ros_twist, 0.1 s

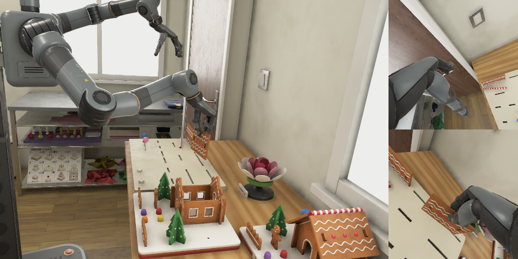R 611 -321 156, -10 -7 -99, 99 -2 -10, 1, tips 17 38 124, 24 57 124, 6 55 125, -13 41 58. L 606 35 428, 0 0 -100, -100 0 0, 96, tips 17 13 122, 29 -106 123, 6 -107 125, -18 -107 121. Base. Camera 28 -1312 513, 46 84 -29, 88 -46 8

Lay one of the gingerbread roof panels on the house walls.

right_twist: {linear: {x: -0.091, y: -0.165, z: 0.053}, angular: {x: -0.16, y: 0.30, z: 0.58}}
right_gripper: {position: 0.000}
right_thumb: {thumb_x: 0.000, thumb_y: 0.000, thumb_z: 0.000}
right_index: {index_x: 0.000, index_y: 0.000, index_z: 0.000}
right_middle: {middle_x: 0.000, middle_y: 0.000, middle_z: 0.000}
right_ring: {ring_x: -0.001, ring_y: 0.008, ring_z: -0.015}
left_twist: {linear: {x: 0.000, y: 0.000, z: 0.000}, angular: {x: 0.00, y: 0.00, z: 0.00}}
left_gripper: {position: 0.096}
left_thumb: {thumb_x: 0.000, thumb_y: 0.000, thumb_z: 0.000}
left_index: {index_x: 0.000, index_y: 0.000, index_z: 0.000}
left_middle: {middle_x: 0.000, middle_y: 0.000, middle_z: 0.000}
left_ring: {ring_x: 0.000, ring_y: 0.000, ring_z: 0.000}
cmd_vel: {linear: {x: 0.000, y: 0.000}, angular: {z: 0.00}}
